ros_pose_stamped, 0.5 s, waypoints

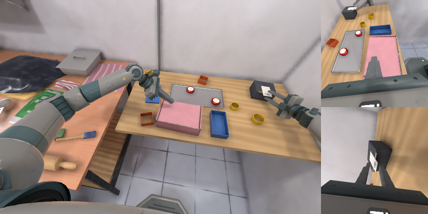R 832 -543 83, 90 24 -35, -37 4 -93, 35. L 642 43 128, 8 -69 -72, -99 -11 0, 0. Base. Head 10 51. Camera 131 12 710, 62 11 -78, 17 -98 0
right_pose: {position: {x: 0.8316, y: -0.5432, z: 0.0830}, orientation: {x: -0.617, y: 0.543, z: -0.314, w: 0.475}}
right_gripper: {position: 0.0355}
left_pose: {position: {x: 0.6420, y: 0.0429, z: 0.1283}, orientation: {x: 0.689, y: -0.620, z: 0.280, w: 0.249}}
left_gripper: {position: 0.0000}
base: {forward: 0.0000, left: 0.0000, turn_left: 0.000}
head: {pan: 0.175, tilt: 0.891}

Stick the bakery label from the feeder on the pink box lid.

right_pose: {position: {x: 0.8329, y: -0.5430, z: 0.0829}, orientation: {x: -0.617, y: 0.543, z: -0.315, w: 0.474}}
right_gripper: {position: 0.0005}
left_pose: {position: {x: 0.6420, y: 0.0429, z: 0.1282}, orientation: {x: 0.689, y: -0.620, z: 0.280, w: 0.249}}
